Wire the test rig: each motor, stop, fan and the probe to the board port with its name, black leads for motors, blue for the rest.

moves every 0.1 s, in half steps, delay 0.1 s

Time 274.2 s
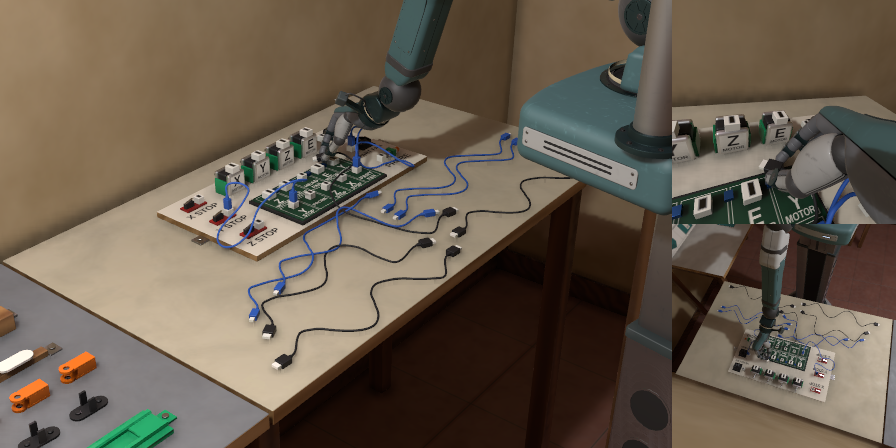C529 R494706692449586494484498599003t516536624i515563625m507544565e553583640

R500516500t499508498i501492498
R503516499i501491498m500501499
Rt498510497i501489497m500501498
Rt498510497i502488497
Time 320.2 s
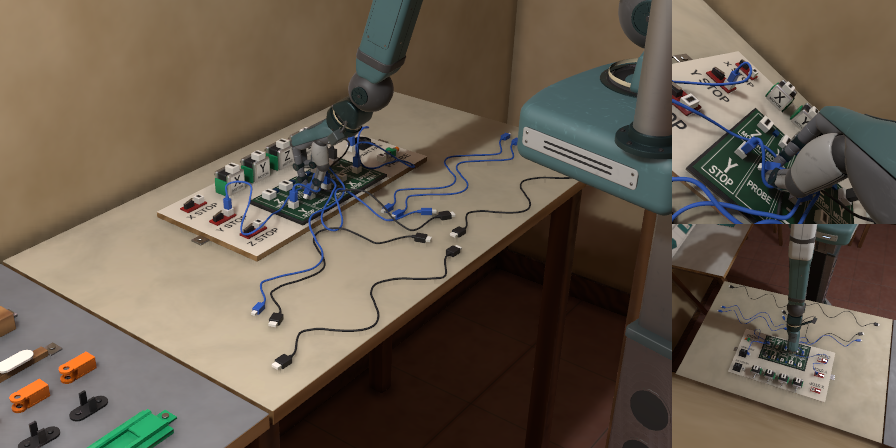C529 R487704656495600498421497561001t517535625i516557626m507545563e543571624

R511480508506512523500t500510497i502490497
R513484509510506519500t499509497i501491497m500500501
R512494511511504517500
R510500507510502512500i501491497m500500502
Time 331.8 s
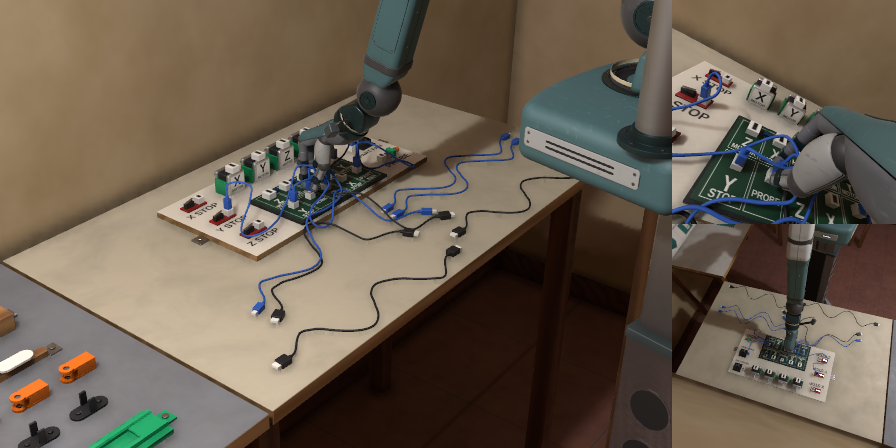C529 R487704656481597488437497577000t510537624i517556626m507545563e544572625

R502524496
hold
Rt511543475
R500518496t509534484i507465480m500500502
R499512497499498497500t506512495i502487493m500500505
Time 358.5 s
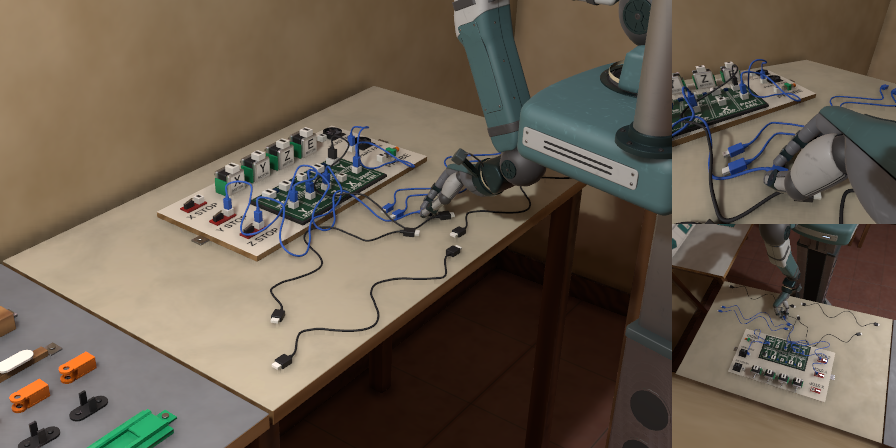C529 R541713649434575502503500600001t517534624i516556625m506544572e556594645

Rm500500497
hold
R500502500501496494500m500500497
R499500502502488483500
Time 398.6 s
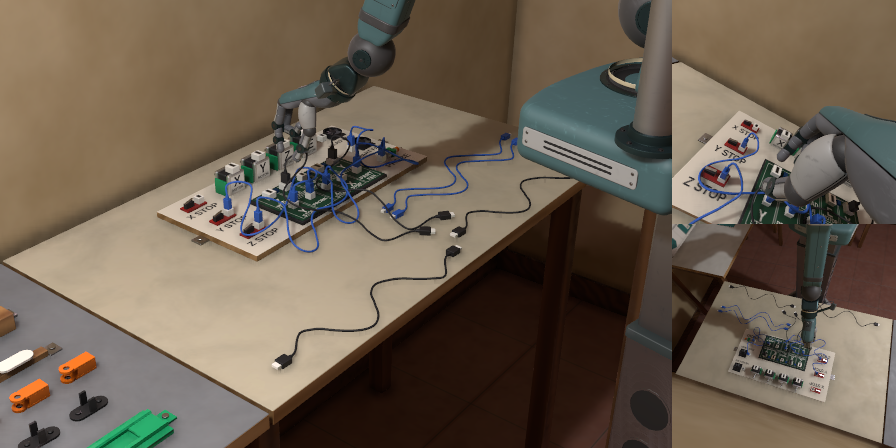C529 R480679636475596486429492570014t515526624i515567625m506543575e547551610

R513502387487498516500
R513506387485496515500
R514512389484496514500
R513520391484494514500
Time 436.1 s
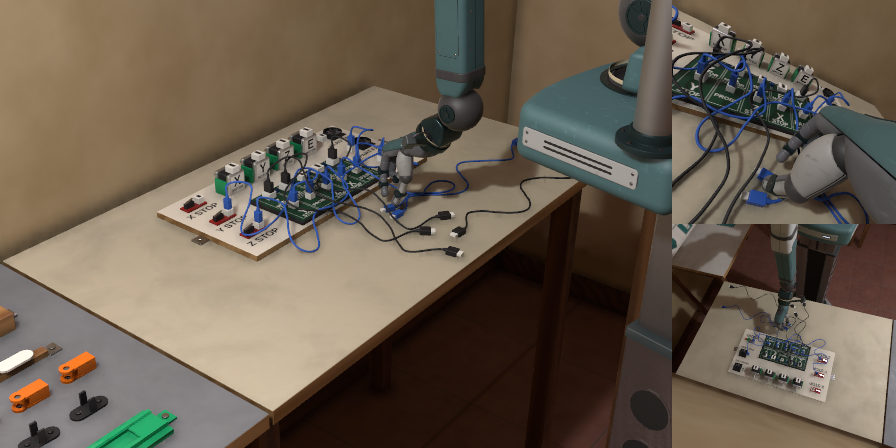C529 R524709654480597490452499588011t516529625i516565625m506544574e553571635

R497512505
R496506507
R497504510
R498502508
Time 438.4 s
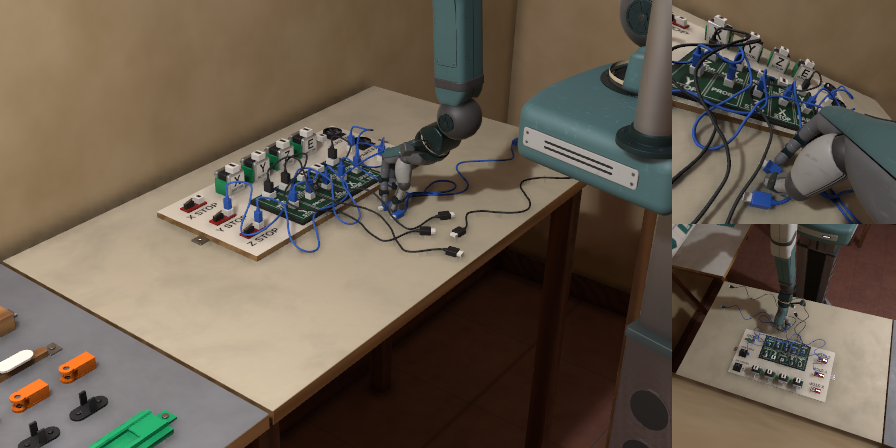C529 R524713655479597490453499588005t516532625i516561626m506544574e552575636

Ri500494500
Rt500504499i501496499
Rt500512497i501490497m500500498
Rt501517495i503485495m500500497
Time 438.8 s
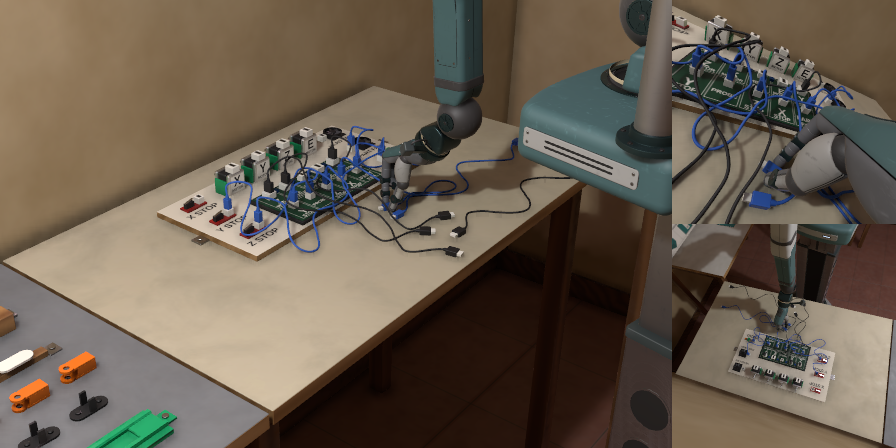C529 R524713655479597490453499588002t516533626i516557627m506544574e552574636

Rt501518495i503485495
Rm500500497
Rm500500497
R499500502m500500497
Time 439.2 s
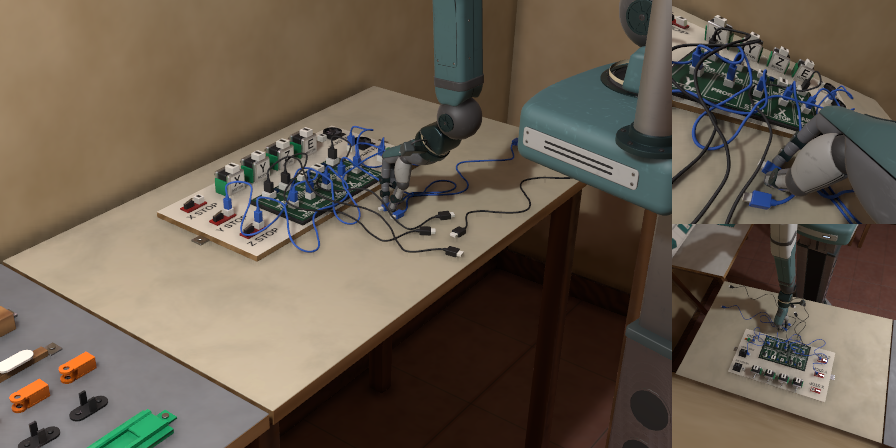C529 R524713655479597490453499588001t516534626i518556626m506544571e552574636

R499492502m500500497
R499478502t500515495i500487495m500500497
R500468500t501511497i500490497m500500497
R501476498t501510497i500491497m500500497
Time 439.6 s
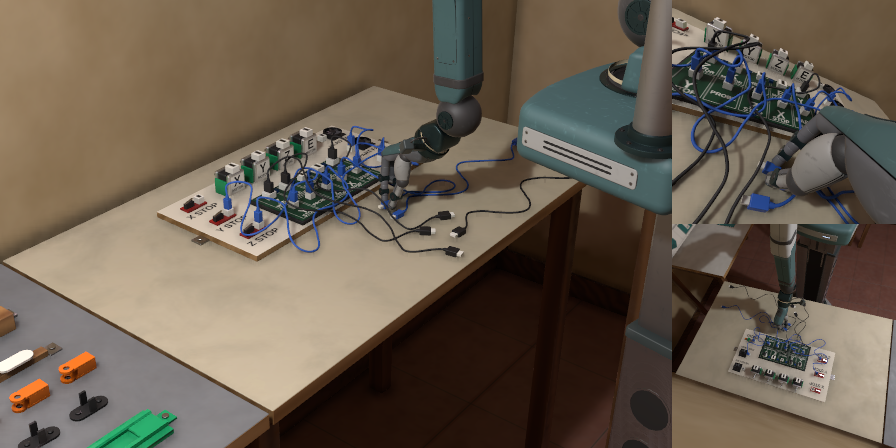C529 R524711656479597490453499588000t514535625i517557626m506544567e553573636

Rm500501498
R500500500m500501500
Ri501491497m500500501
R502496501
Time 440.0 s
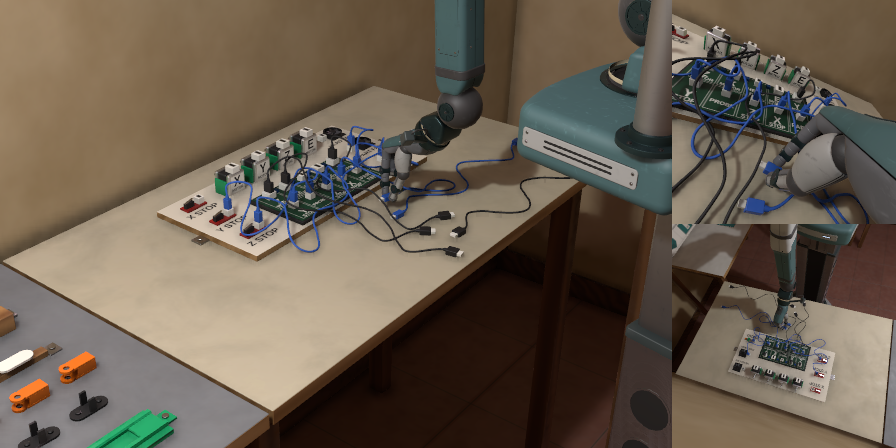C529 R524708655479597490453499588001t514535625i516557626m506545565e554570635

R510476507500502500500
R513452514500506500500
R499424511499504502500
R478406504498502504500
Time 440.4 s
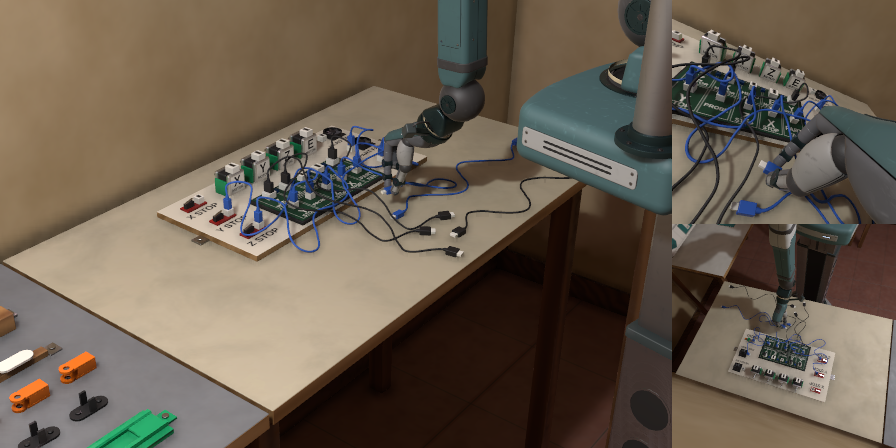C529 R525703657478597490455499589001t514535625i516557626m506544566e556565635

R450404501498500508500i502490497
R429416501498502512500
R411442505496504516500
R399464512496506520500
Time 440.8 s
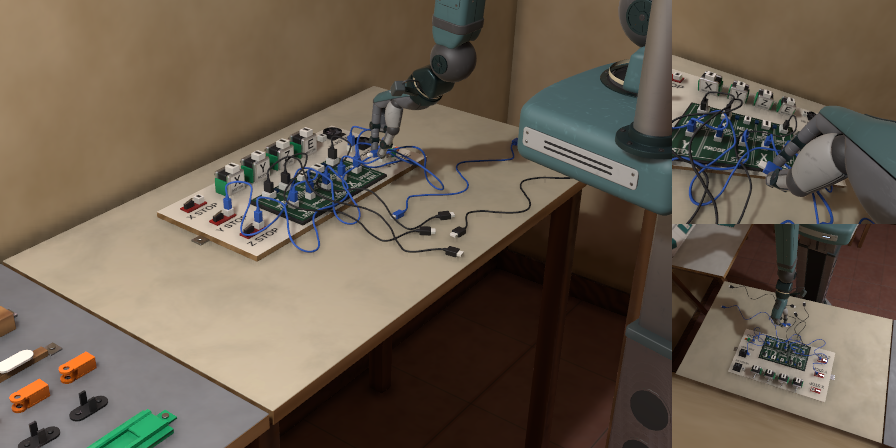C529 R517685657473596489456497590001t514535625i516557627m506544566e560550627

R390484514495508522500
R388494515494508524500t501511497i501489497m500500499
R389500518491510525500t502513496i502487496
R389502518491510525500t502514496i502486495m500501498
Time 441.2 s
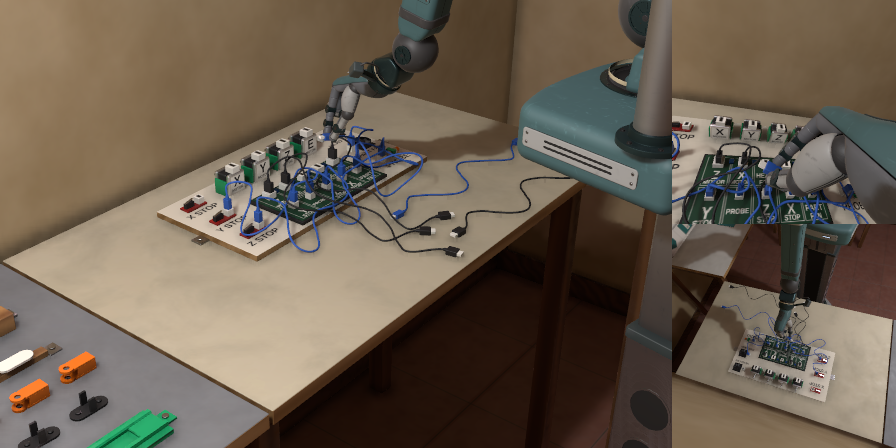C529 R495680660459590487461495592001t514535625i516557627m506544566e554552623

R389502518490510527500t502515496i502485495m500501498
R390502519490510527500t502516495i502484494
R390502519489510526500
R395510519489510526500m500500499
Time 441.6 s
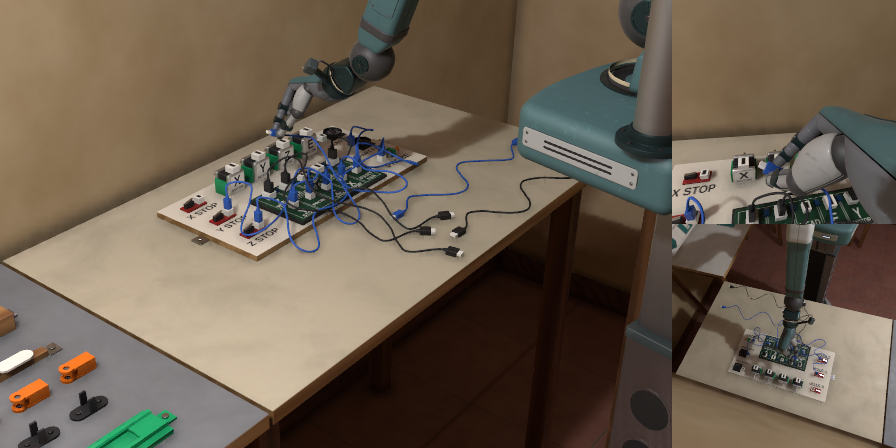C529 R471679664443581485468495595001t514535625i516557627m506545564e547562622

R409536517490508522500
R432564513493506517500
R459570510494504511500
R482560504
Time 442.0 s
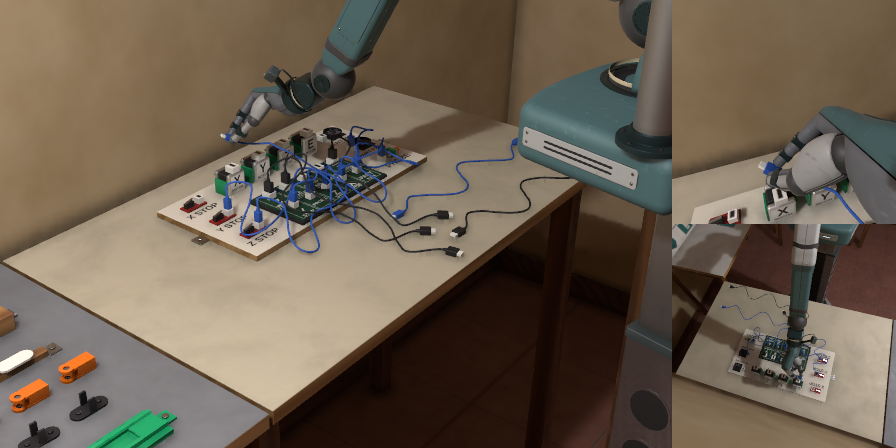C529 R452685667431570483474498597001t514535625i516557626m506545563e540579623

R495544502
R496534500t502513496i502488496
R494524499t501510497i501492497m500500501
R496522500m500499502
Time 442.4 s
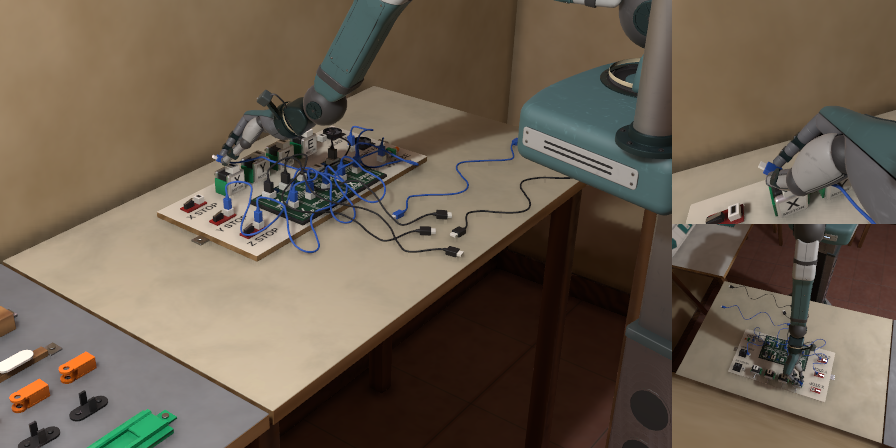C529 R449695667429568482475499597001t514535625i516557626m506545563e538589623

R498520499i502491497
R500520500500500500500t501512497i502489497
R502520501t500513496i502488496m500500499
R504516502t501514496i502486496
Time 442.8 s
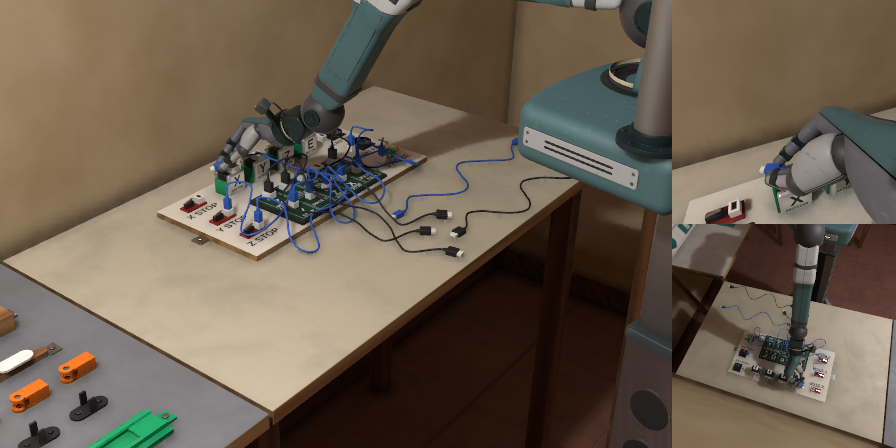C529 R447698667429568482474499597001t515535625i516557626m506544565e537593623

Rt500515495i502485495
Rt500516495i502484495
R502498501i502484494m500501499
R503484499
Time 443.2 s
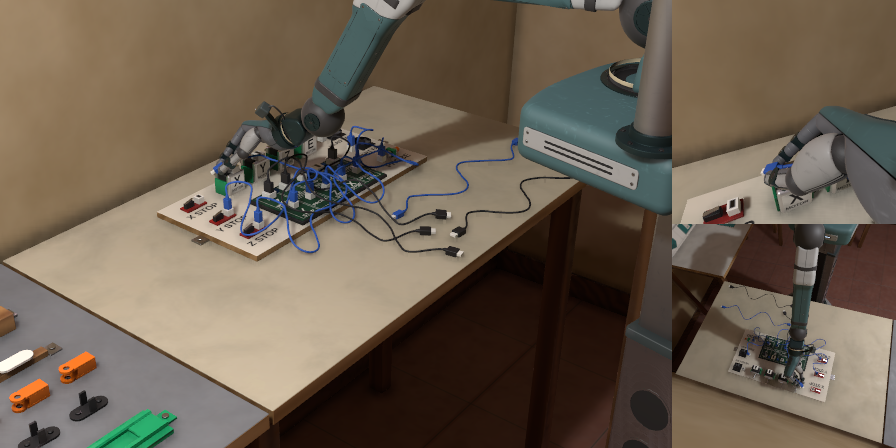C529 R447699667429568482474498597001t516535625i516557627m507544564e537594623

R503458499t500517494
R501432498503498499500
R494418494507494495500t501516495i502485495
R489420487510488490500t501512497i502489497
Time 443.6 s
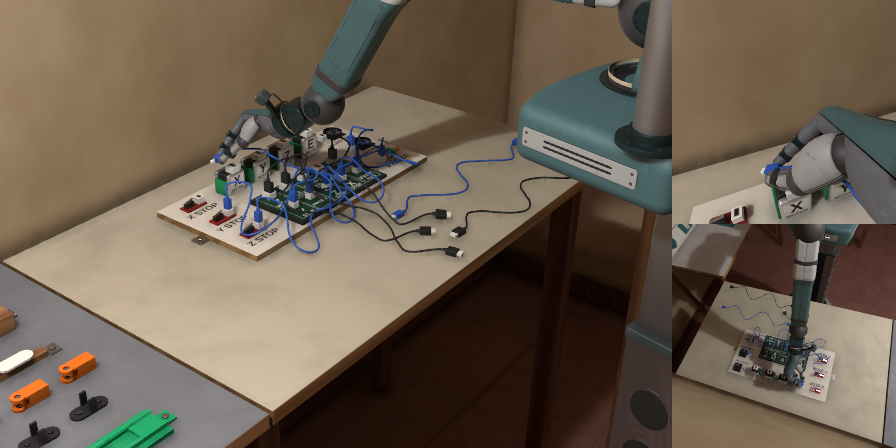C529 R448692667429568482474498597001t515535625i516557626m507545563e538587623

R482440483516482483500t501511497i502490497m500499501
R479464480519478481500t501510497i502490497m500499502
R479484480521476482500
R479492480521476482500m500500502
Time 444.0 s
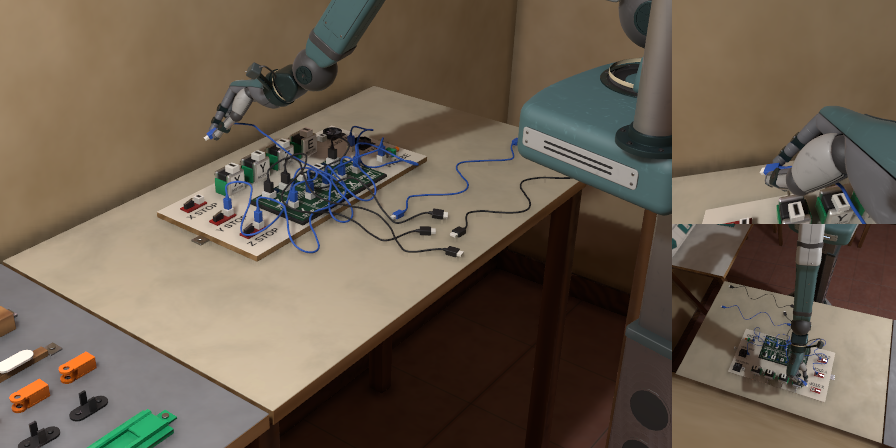C529 R445680664438577482463492592001t515535625i516557627m507545564e539576620

R479502480521476482500
R480508478521476482500
R482520479521476482500
R483534482520476484500
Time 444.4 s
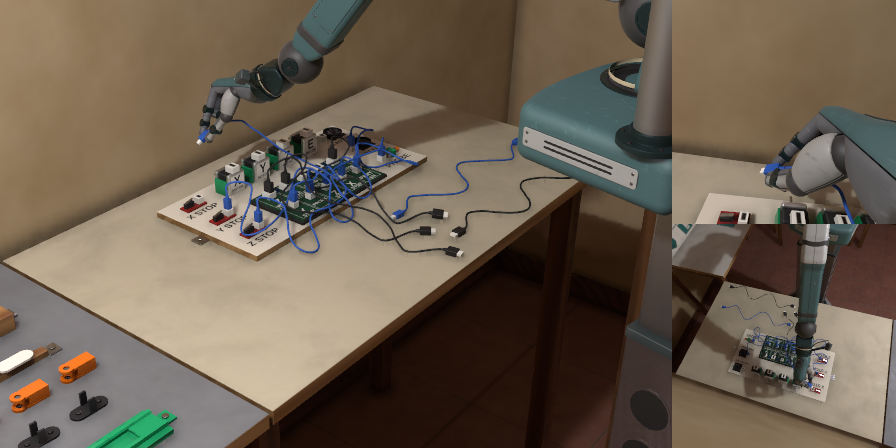C529 R442680660452586485446484583001t515535625i516557627m507545565e538576618

R487562486519478485500
R491586491517482489500
R497588494513486493500
R497570496508492498500t501511497
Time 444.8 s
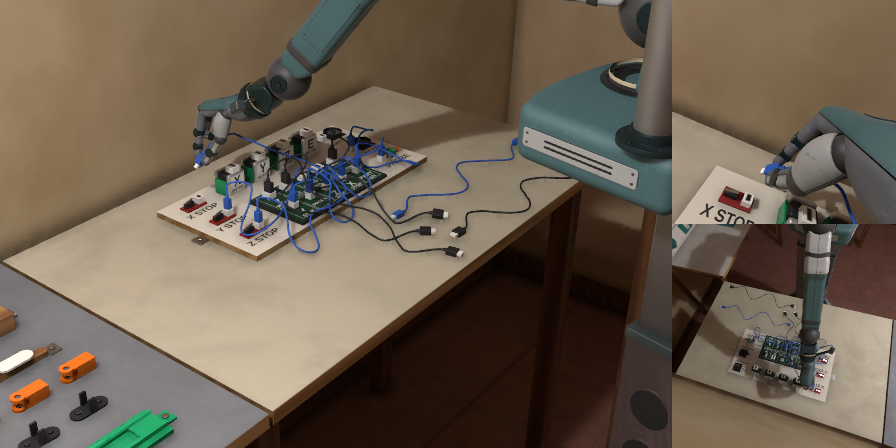C529 R439692657464593491432480571001t515535625i516557627m507545565e535586617

R501538498504496500500t501510497
hold
R500500500
R500500500500500500500
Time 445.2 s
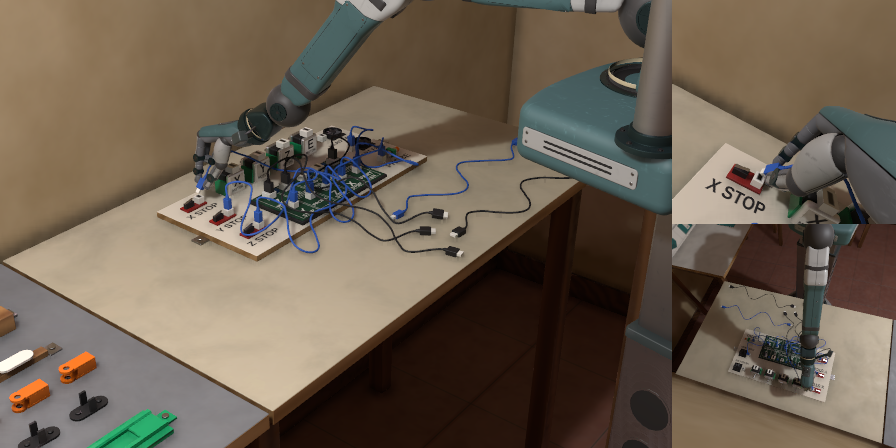C529 R439701657465593494429478567001t515535625i516557627m507545565e534595617

hold
R499504502t501511497
R499508502
R500512504t502511497
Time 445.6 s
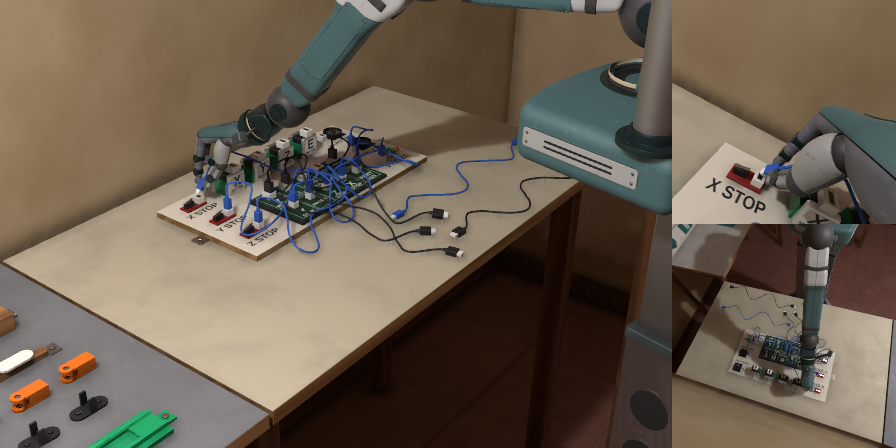C529 R439702657465593494429478567001t515535625i516557627m507545565e534596617

R502512505
R507510499
R511506492t501512497i501489496m500500499
R502504496t501513496i501487495
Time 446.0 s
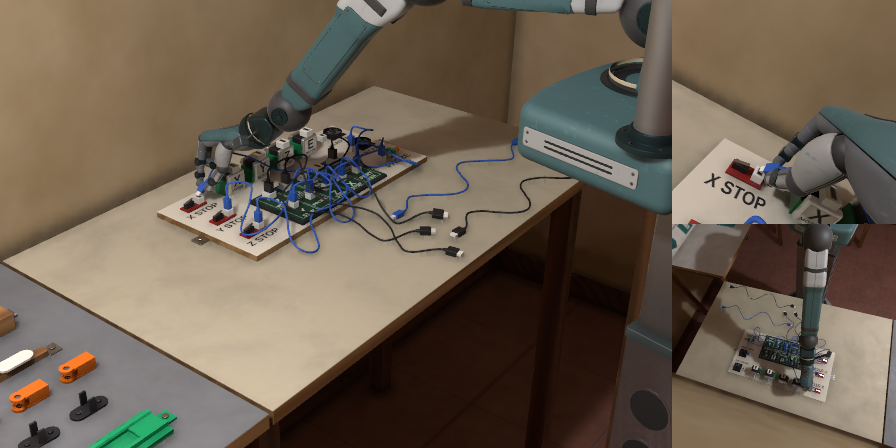C529 R440704657465593494429478567001t516535625i516557627m507545565e534597617

R492504502t501515496i502486495m500500498
R496502500t501516495i503484495
R504502493t502517494i503483494
R497504496t502518494i503481493m500500499
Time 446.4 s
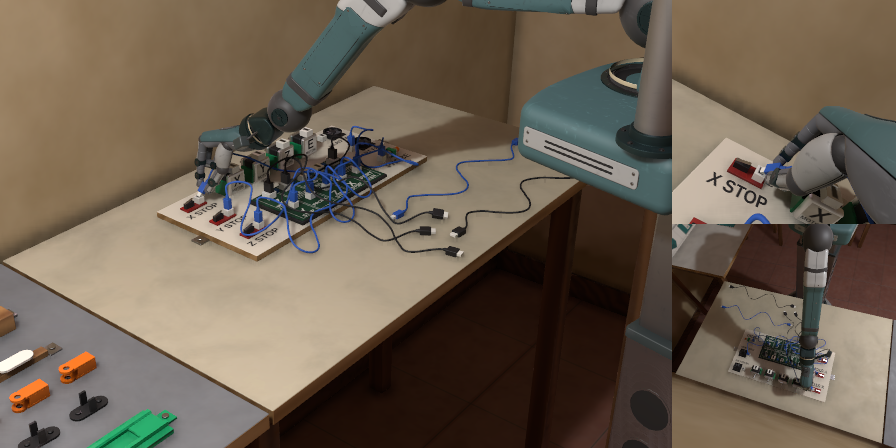C529 R440704657465593494429478567001t515535625i516557627m507545564e534598617

R492504502i503481493
R496504498
R505506491
R502506492
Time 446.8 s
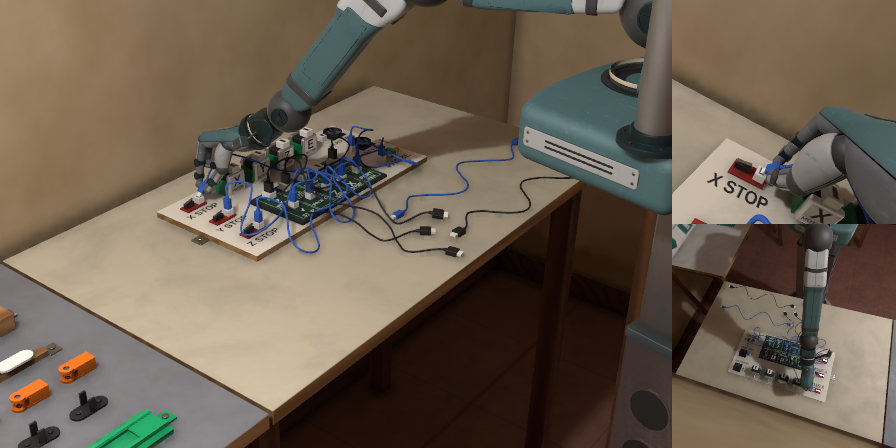C529 R439704657465593493429478567000t515536625i517557627m507545563e534598617

R497506496
R492506498496498491500
R489504494492498485500
R488504493492498482500
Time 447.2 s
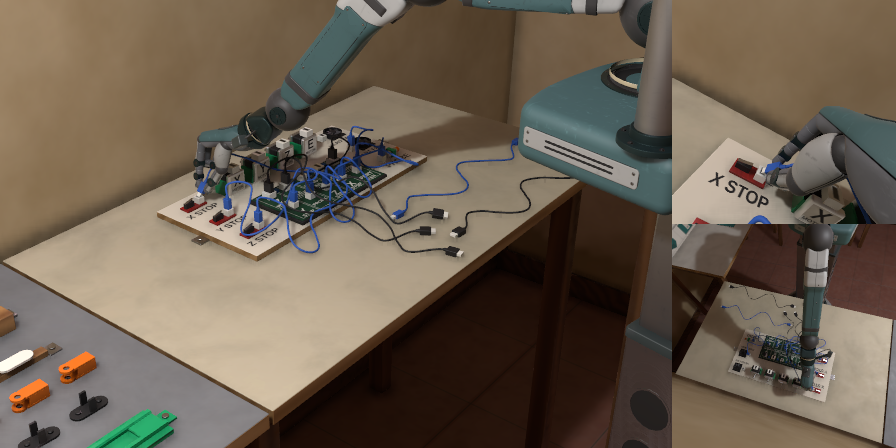C529 R439704657468594492428481567000t514536625i517557627m507545563e534597617

R487504491490498481500
R487506491490498481500
R488506489489500483500
R492510489487508495500
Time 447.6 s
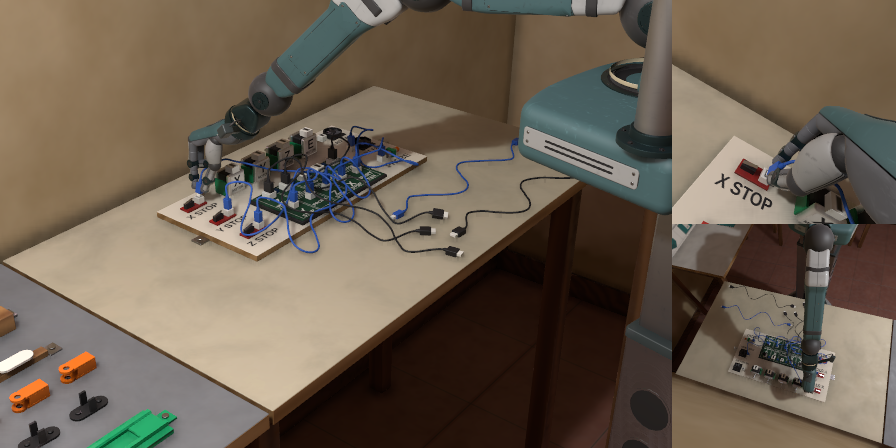C529 R437703656480597486426495568000t513536625i517557627m507545563e533599616

R494510490486514504500
R495512493496504503500
R496510495505492496500
R496512498
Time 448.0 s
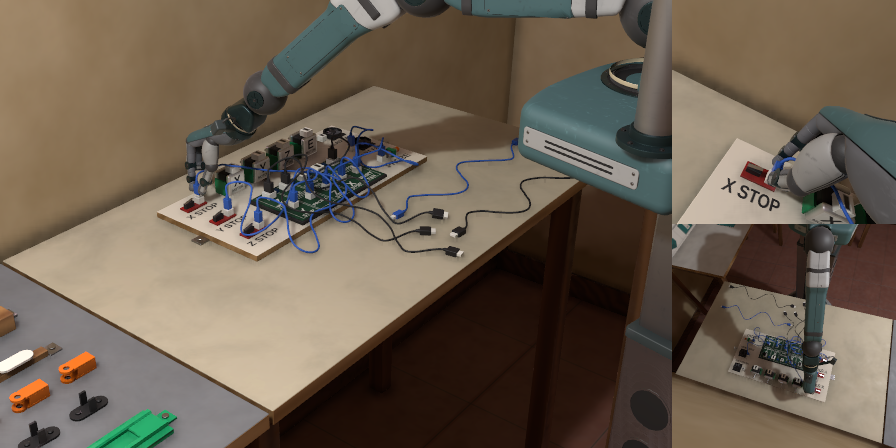C529 R436704654479596482429498571000t513536625i517557627m507545563e533601616

R497514501498502499500
hold
R500512500
hold
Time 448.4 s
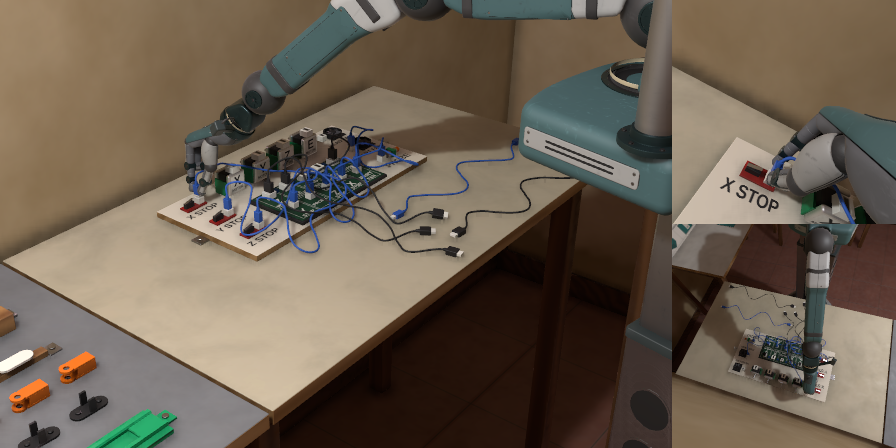C529 R436704655480596482429499570000t514536625i517557627m507545563e533603616

hold
Rt503522492i502477491
R502512501t505534484i505466482m500500501
R503514499501498498500t507544475i507457471
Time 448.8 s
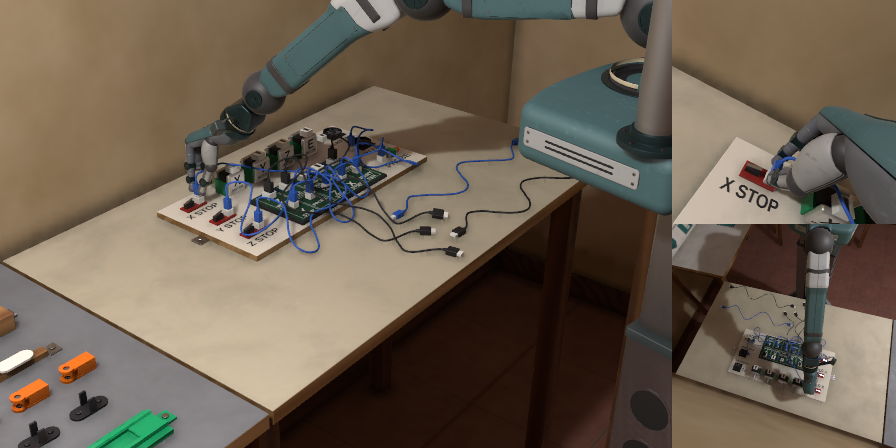C529 R437704655480596482429499570000t514536625i519557627m507545563e533603616

R501516498502496496500i505457471
R501520498499502502500i508457472m500500499
R504522497495508504500
R504524497497502501500
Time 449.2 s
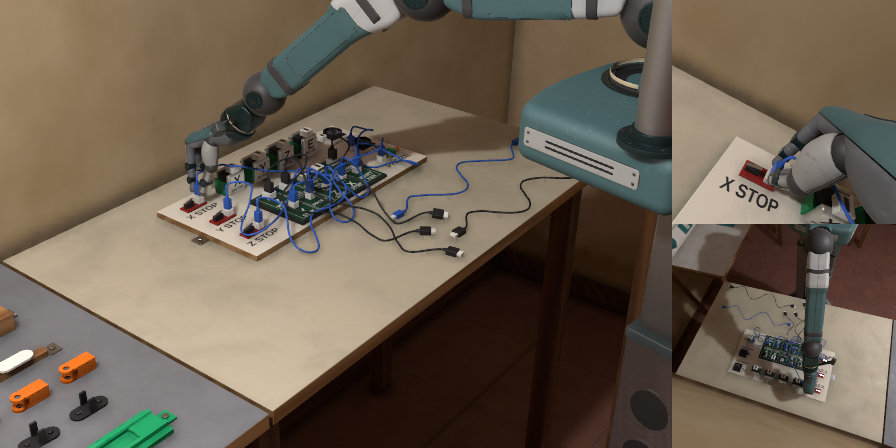C529 R437705655479596482429498571000t512536625i517556626m507545563e533603616

R501522498503494495500
R503522499
R503524499498500499500
hold
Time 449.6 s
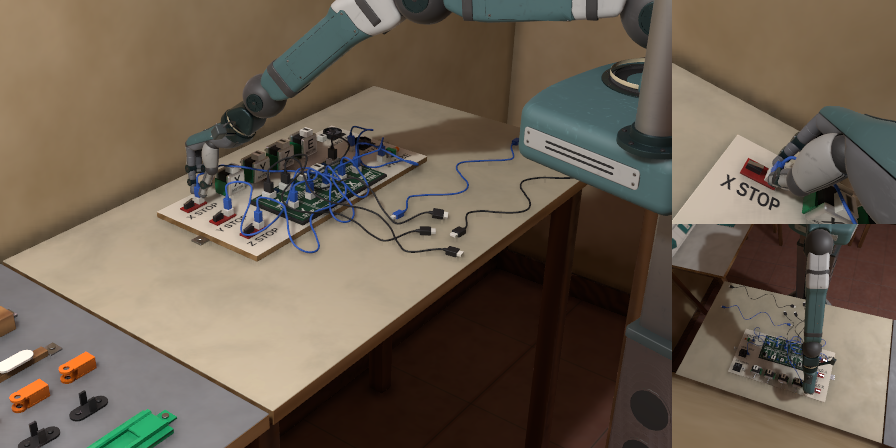C529 R437705655480597483428498570000t512536625i516556626m507545563e533604616

R504524497498502499500
hold
hold
R502514501501496494500i509458473
R499506502505490491500t507533484i506468482m500500502
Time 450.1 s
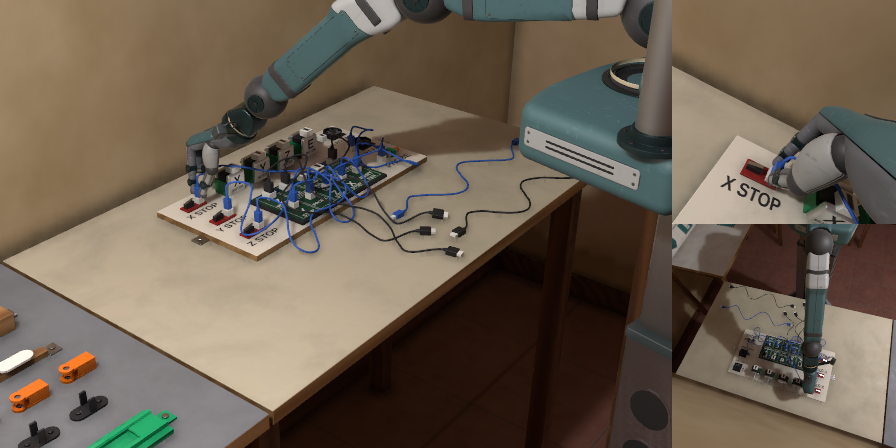C529 R437705655479596483429497571000t512537625i516556626m507545563e533604616

R499500502t504510495i502491494m500499507
R499492502t503493499i499509499m500500507
R499478502t502490500i498511499m500499510
R499458502t502490500i498512500
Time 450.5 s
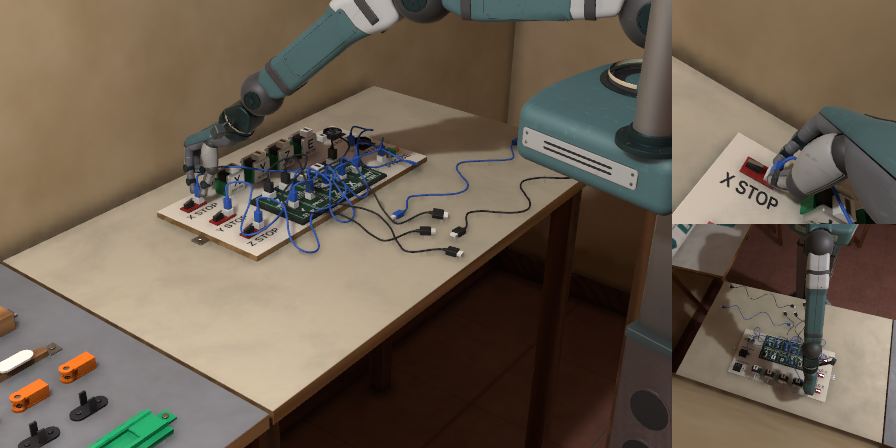C529 R437705655484597484426499568001t514535624i517558625m507544568e533603616

R504440500t501493500i499507500
R510426498t500498500i500501500
R522410496501498498500t500501500
R540408492502498496500
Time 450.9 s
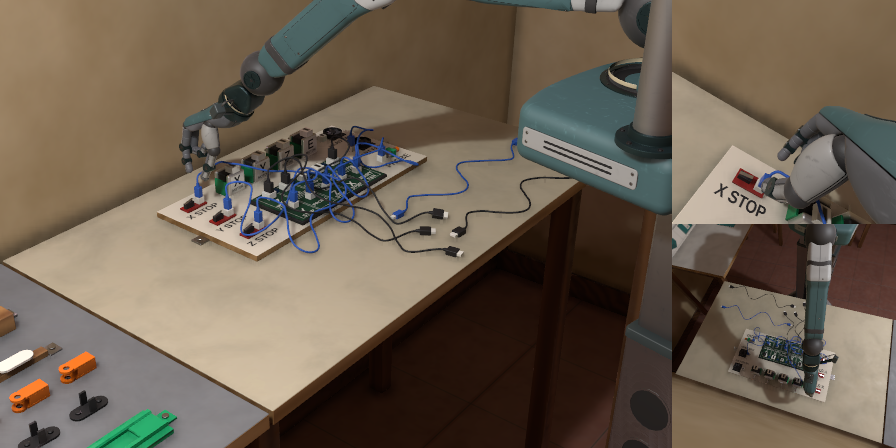C529 R437694655483597484427498568016t515525624i515568625m507543574e534592616

R568428487505496496500
R594458482506494497500
R607482478507494495500
R612494476506494494500
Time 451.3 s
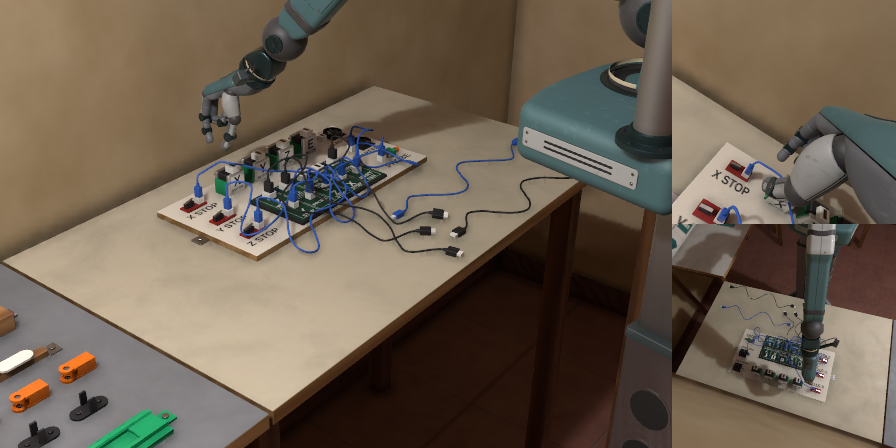C529 R450680653485598487425497566013t516527624i515567625m507543574e539569615

R612502476506496492500
R613502479506496494500
R613502479506496494500
R614502477506496492500
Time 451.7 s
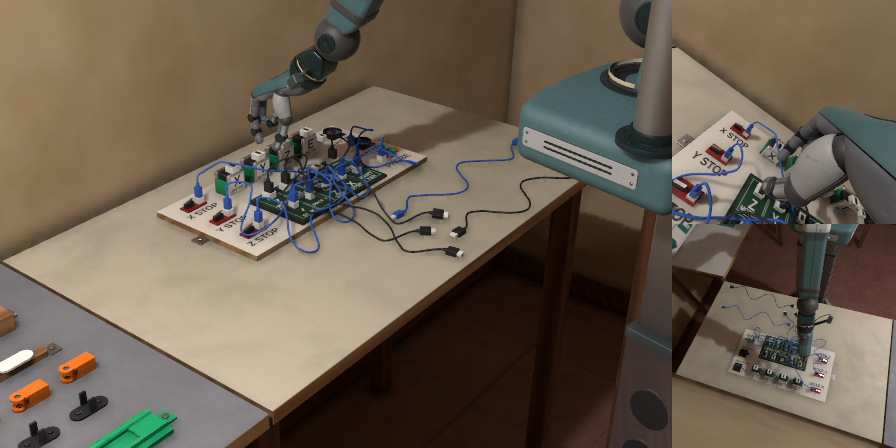C529 R473679648488599491423497563013t516527624i515567625m507543574e546555614

R614502477506496492500
R612502478506498494500
R612504478506498494500
R612508478506498494500
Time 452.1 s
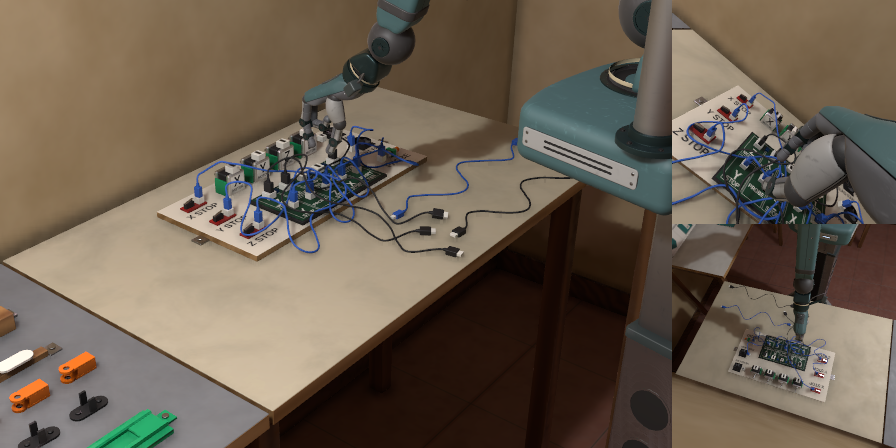C529 R496679644492600496421497561013t516527624i515567625m507543574e553546614

R611516480506500492500
R610526481506500494500
R605542481506502494500
R601552481504502493500
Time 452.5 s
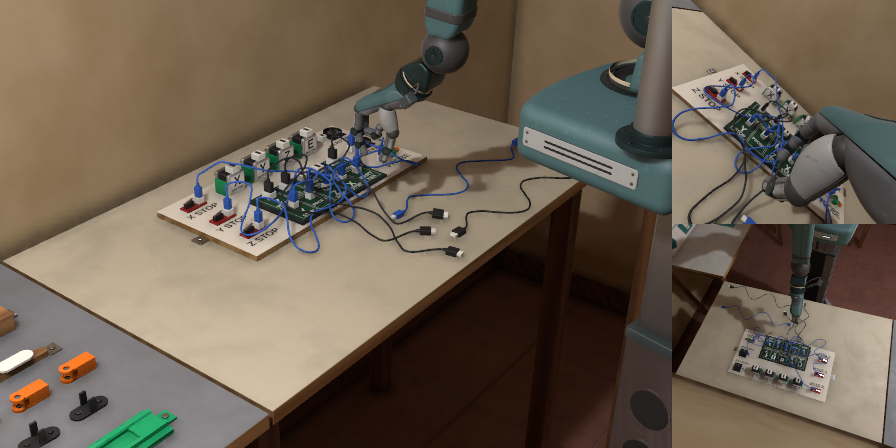C529 R519682640496600500421497561013t516527624i515567625m507543574e558543616

R600556483504504493500
R597556484506504494500
R600556483506506494500
R597554484504508493500
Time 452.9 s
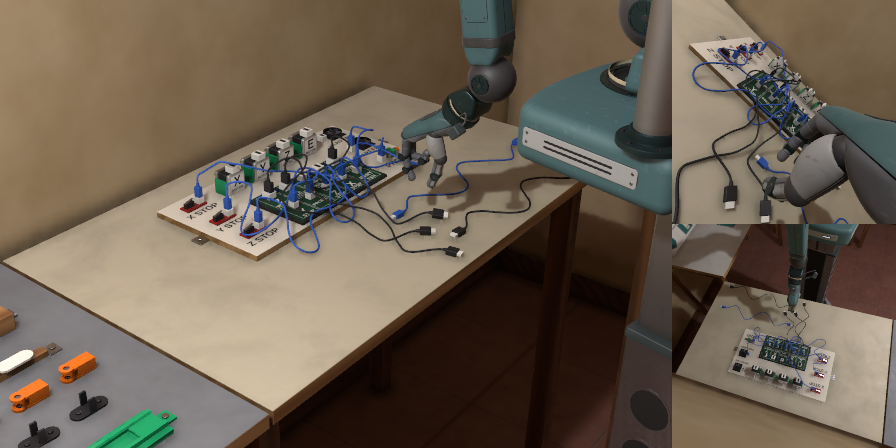C529 R539693636500600504422498562013t516527624i515567625m507543574e556553625

R585544484503508495500
R567534488503508495500
R540518494
hold
